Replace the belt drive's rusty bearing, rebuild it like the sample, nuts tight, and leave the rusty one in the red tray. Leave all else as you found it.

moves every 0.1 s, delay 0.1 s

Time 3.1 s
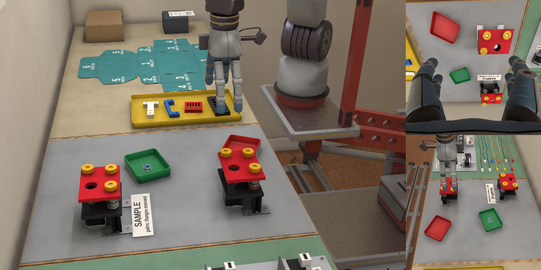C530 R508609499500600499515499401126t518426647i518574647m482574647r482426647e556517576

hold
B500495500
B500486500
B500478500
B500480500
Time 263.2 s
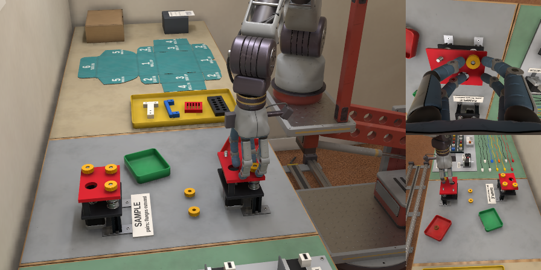C530 R521641473500600500533500405029t519478647i518523646m482522647r482478647e551535551

R504500494500454500500t500505500i500495500m500495500r500506500
R504500496500466499500t500505500
R502500498500482500500t500505500i500495500m500495500r500506500
R500500499500494500500t500501500i500501500m500495500
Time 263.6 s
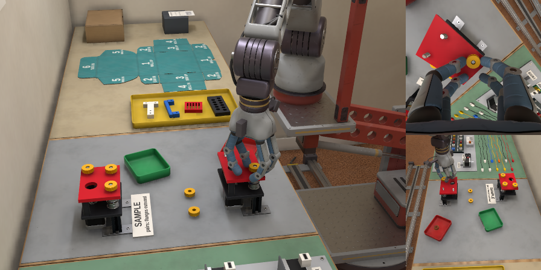C530 R523641470500600500578500438023t519481647i518520647m482519647r482482647e552536549

R500500500t499513494i500481492m500483493r500518492
Rt499530484i500459476m500462477r500538476
R500500501500504500500t499541471i500446456m500452458r500548457
R499500501500513500500t500543468i500444451m500457459r500543458
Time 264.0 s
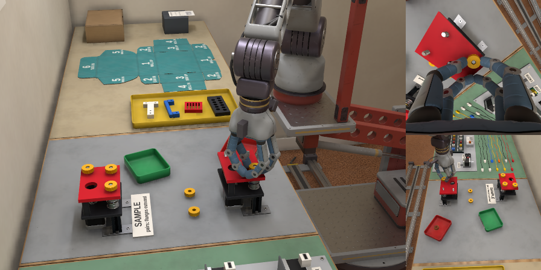C530 R523641470500600500581500442019t518484646i518518646m482506642r482496642e552536549

R497499502500524500500t501544468i500444451m500457460r500543459
R497499504500537500500t501543468i500444450
R497499506500547501500
R498499507500550501500
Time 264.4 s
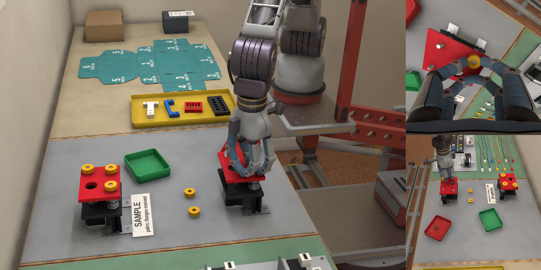C530 R521641472500600500550500414018t519485645i518518646m482505641r482497641e551536550

R499499507500551500500
R500499507500551500500
R501499507500551501500
R502499507500551501500
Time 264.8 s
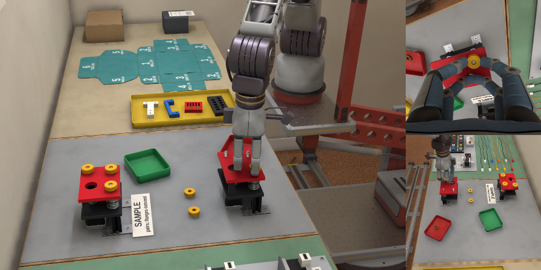C530 R521641475500600500479500402018t519485645i518518645m482505641r482497641e551534552

R503499506500551500500
R505499505500550500500
R505499504500550501500
R506499503500551501500
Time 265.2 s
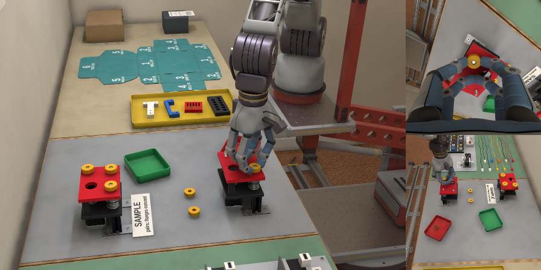C530 R523641478500600500419500442018t519485645i518518645m482505641r482497641e552532554

R506499502500548500500
R504499501500537500500
R503499500500526500500
R502499500500522501500
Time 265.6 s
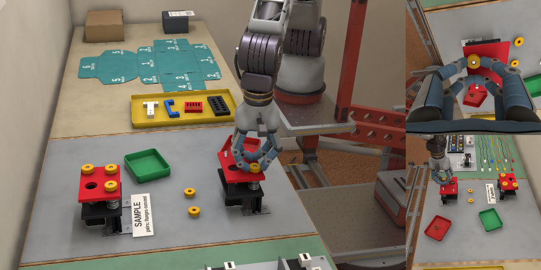C530 R526641478500600500400500499018t518484645i518518645m482505641r482497641e554531555

R502499500500520501500
R499500500500495500500
R498500501500487499500
hold
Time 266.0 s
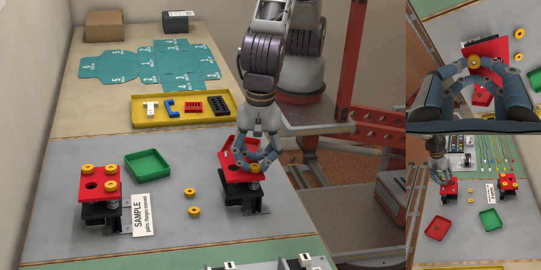C530 R526641478500600500400500506018t518485645i518518645m482505641r482497641e554531555

hold
hold
R500499500500507500500
R500499500499513500500
R500499500499511501500
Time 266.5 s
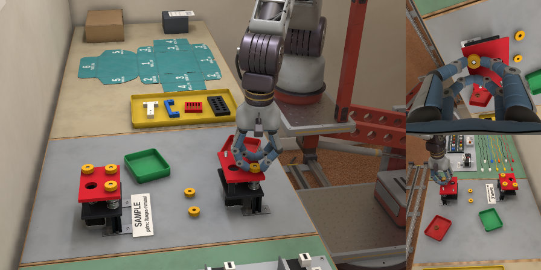C530 R526641478500600501400500509018t519485645i518518645m482505641r482497641e554531555

hold
hold
hold
R500499500500511500500
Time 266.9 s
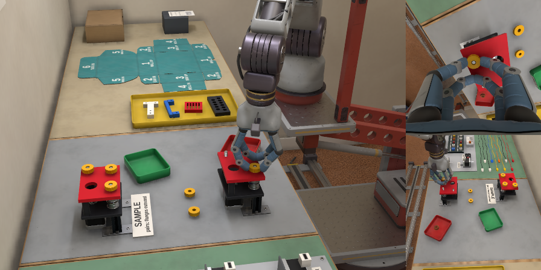C530 R527641478500600500402500518018t518484645i518518645m482505641r482497641e554531555

R501499500500519500500t501534479i499452466m500464472r500535472
R501499500500516500500t500513495i500480493m500486493r500514493
R500498500500509500500t501500500i500500501m500499500r500501500
Rt501500500m500500499r500500499
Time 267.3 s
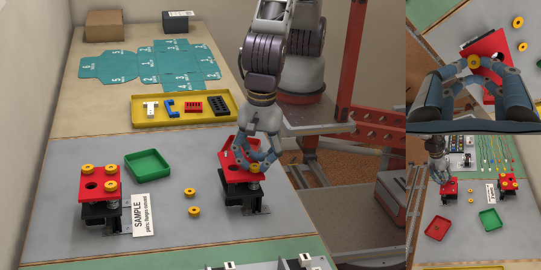C530 R527641478500600500406500534019t517484646i518518646m482506642r482496641e554531555

Rt501500499i500501499m500500499r500500499
R499500500m500500499r500500499
Rt500500499i500502499m500501500r500499500
Rt500499499i500503500m500502500r500498500
hold
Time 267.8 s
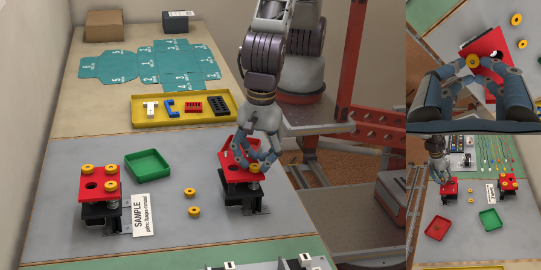C530 R527641478500600500407500537025t517480646i518520646m482508642r482494642e554531555

R500499500i500501500
R500493500i500499500
R499487500500499500500
R492488499500494500500m500502501r500498501
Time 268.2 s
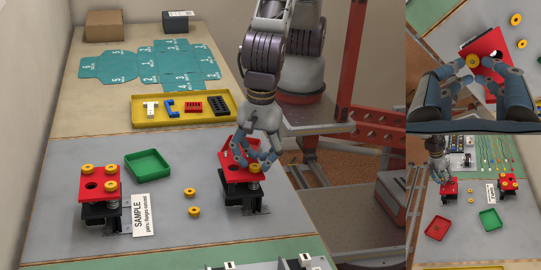C530 R527640478500600500407500537028t517479645i518522646m482510642r482492642e554530556

R482492498500487500500t501500501m500508503r500491503
R470495496500476500500i500501501m500510504r500488504
R462497494500465500500t501499501m500509503r500489503
R457500493500457499500m500506502r500493502
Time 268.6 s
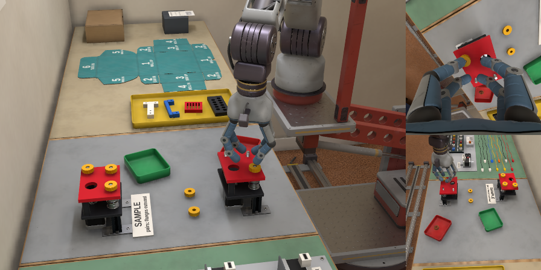C530 R520635477500600500402500518027t518479646i518521646m482516644r482486644e552531556

R457501492500454499500r500496501
R459505491500452500500m500502501
R463510490500452500500
R468518490500452500500m500501500r500499500
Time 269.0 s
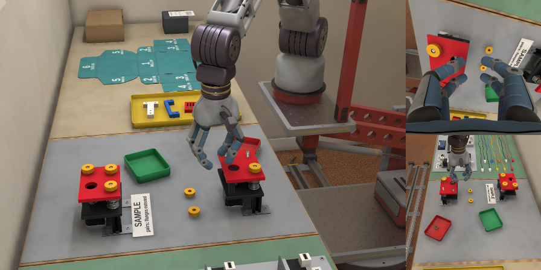C530 R502636474500600500411500454028t519478646i518522647m482521646r482479646e542538551

R473524490499452500500
R479530490499452500500
R485534491500453500500
R491534493500460500500
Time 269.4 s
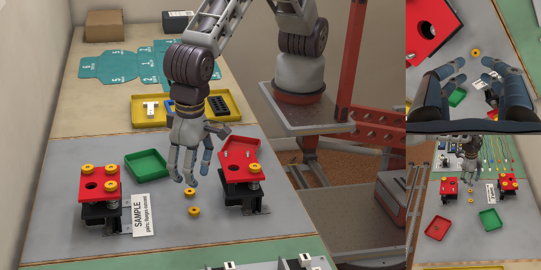C530 R490645470500600500462500408028t519478646i518522647m482522646r482478646e534548545

R495530495499469500500
R498522497500481500500
R500514499500490500500
R501506499500495500500
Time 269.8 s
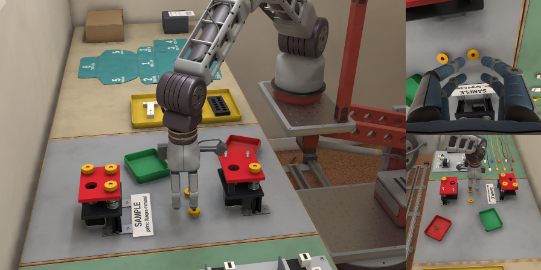C530 R487658468500600500507500400028t519478646i518522647m482522646r482478646e531555540

hold
R500500500
hold
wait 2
R501503500
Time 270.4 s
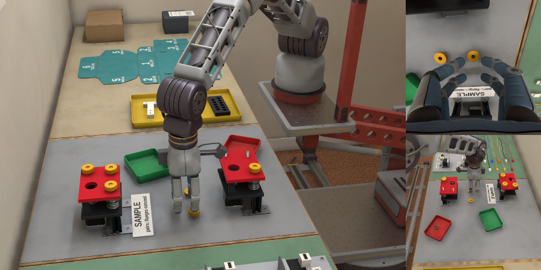C530 R487660467500600500512500401028t519478646i518522647m482522646r482478646e531556540

R501507501
R501512501
R500514501
R500512500
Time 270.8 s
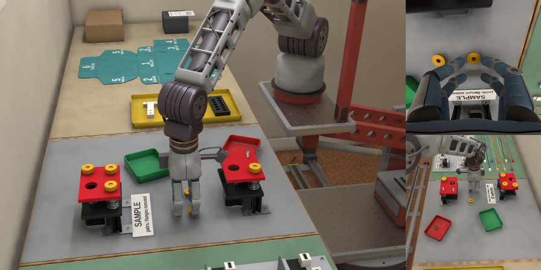C530 R487663468500600500512500401028t519478646i518522647m482522646r482478646e530557539

R500508500
hold
R500501500
Rt500501500i500498500m500499500r500501500
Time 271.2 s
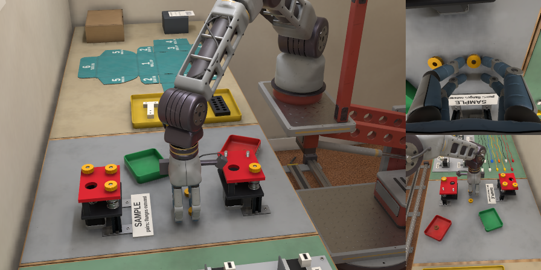C530 R487666468500600500512500401028t519478646i518522647m482522646r482478646e530558538

Rt500505500i500495500m500495500r500504500
Rt500508500i500495500m500492500r500508500
Rt500504500i500495500m500495500r500509500
Rt500499500i500499499m500495500r500504500
Rt500501499i500498499m500498500
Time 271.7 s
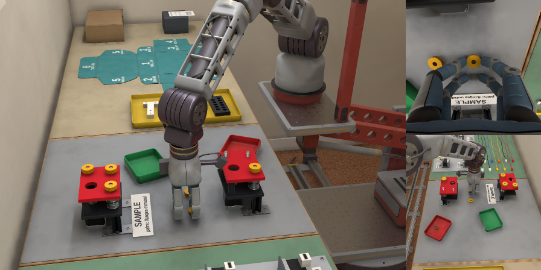C530 R487666468500600500512500401022t519482647i518520647m482516647r482485646e530558539

Rt500508498i500491497m500493498r500505498
Rt500514495i500484494m500486494r500513494
Rt500516494i500478492m500482492r500518492
Ri500478491r500513494
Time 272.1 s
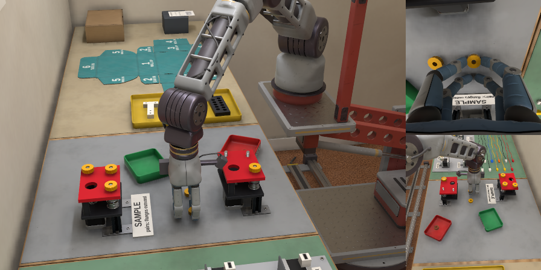C530 R487666468500600500512500401020t519483646i518520647m482507643r482493643e530558538

Ri500477491
hold
hold
R500493500
R500485500500499500500
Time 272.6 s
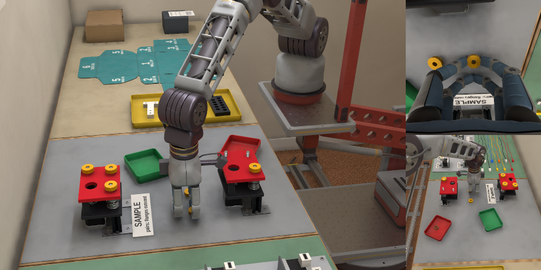C530 R487666468500600500512500401020t519483646i518519647m482506643r482494643e530558538

R501475498500491500500
R502469497500481500500
R505461498500469500500
R509458500500460500500
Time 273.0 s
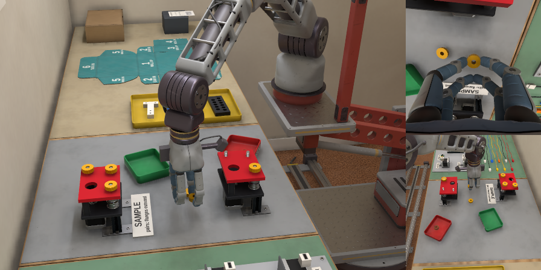C530 R488655467500600500530500405020t519483646i518519647m482506643r482494643e532554541

R514459502500455499500
R519464505500454499500
R526471509500454500500
R531477513500453500500
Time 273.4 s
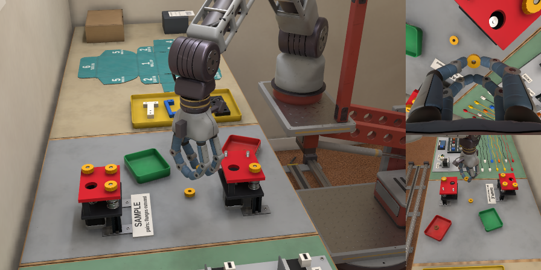C530 R495638468500600500582500443020t519483646i518519647m482506643r482494643e537546546

R535486518500453499500
R539493521500453499500
R541499524501455500500
R541502525501458500500
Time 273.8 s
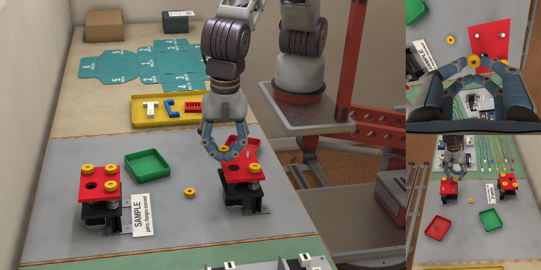C530 R510633476500600499600500508020t519483646i518519647m482506643r482494643e546534554

R535505523500467499500
R528506519500476499500
R516508512500486500500
R508507505500493500500
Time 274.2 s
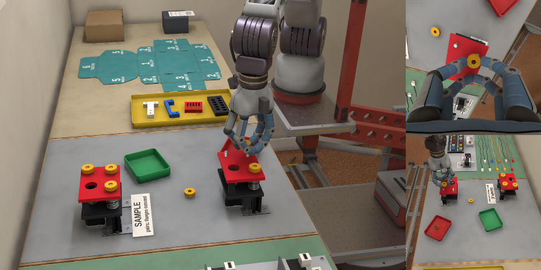C530 R524635485500600500586500550020t519483646i518519647m482506643r482494643e554527561

R502505501
hold
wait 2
R500501500
R500502500
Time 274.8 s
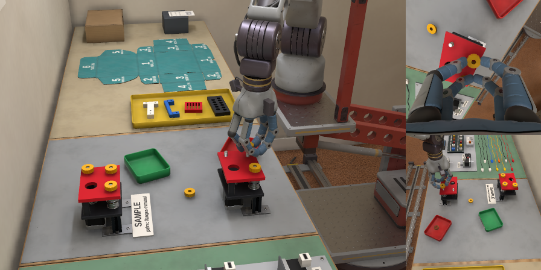C530 R525637486500600500585500553020t519483646i518519647m482506643r482494643e555526562

R500503500500499500500
hold
R500502500
R500502500
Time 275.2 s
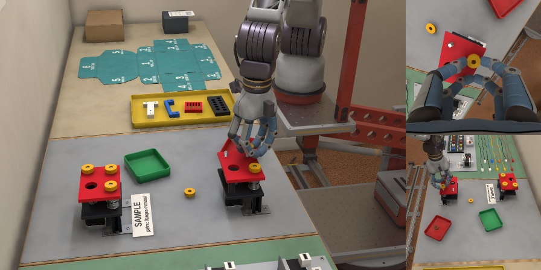C530 R525638486500600500584500554020t519483646i518519647m482506643r482494643e555527561

R500503500
R500503500
R500503500
R500502500
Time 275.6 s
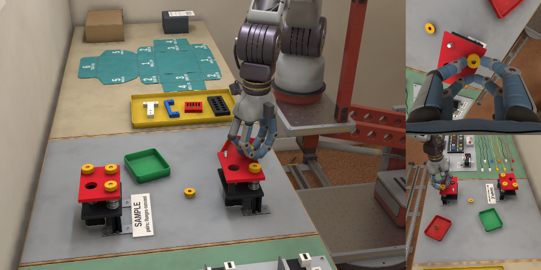C530 R525639486500600500584500554020t519483646i518519647m482506643r482494643e555527561

R500502500
hold
hold
hold
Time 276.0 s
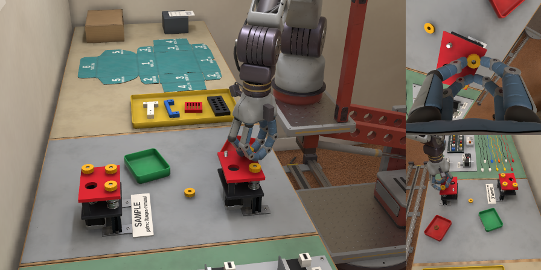C530 R525640486500600500584500554020t519483646i518519647m482506643r482494643e554527560

R498500500500513500500
R496500499500527500500
R494500499501538500500
R493500499501545500500
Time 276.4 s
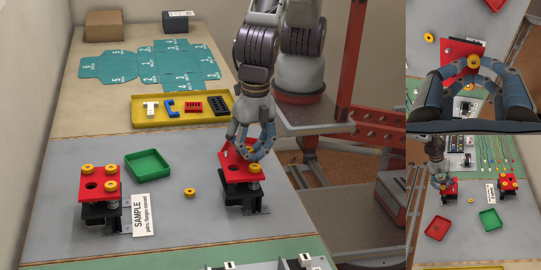C530 R524640485500600500595500531019t518483646i518519647m482506643r482494643e554527560

R492500501500549500500
R492500502500549501500
R493500503500549501500
R494500504500549500500
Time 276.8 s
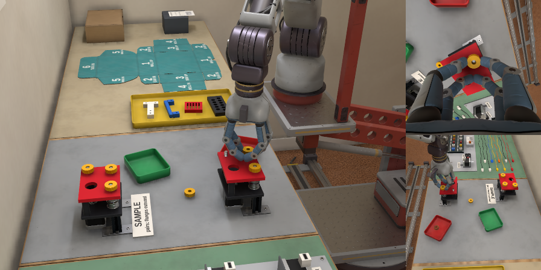C530 R521640486500600500592500462020t518483646i518519647m482506643r482494643e552528560

R494500506500550500500
R495500506500548500500t500511496i500483494m500493497r500507497
R497500506500542501500t500504499i500494498m500498499r500502499
R498500505501533500500t500499500i500501500m500501500r500499500
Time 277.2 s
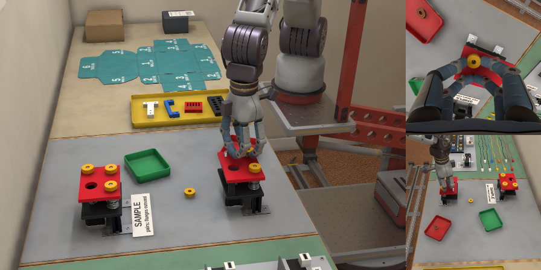C530 R519640488500600500545500411020t518483646i518519647m482506643r482494643e551528561

R499500503500519500500
Rt500499500m500501500r500499500
R501500500500501500500t500499500i500500499r500499500
R500500500t500497500i500502500m500503500r500497500
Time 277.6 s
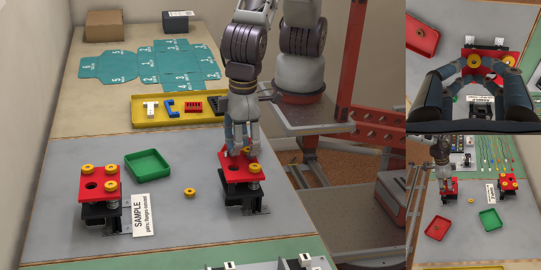C530 R518640489500600500523500403024t518482647i518521647m482507643r482492643e551527562

Rt500494499i500505499m500509501r500491501
Rt500496500i500504500m500512502r500489502
Rt500499500i500502500m500511503r500490503
R501500500500497500500i500499500m500508502r500493502
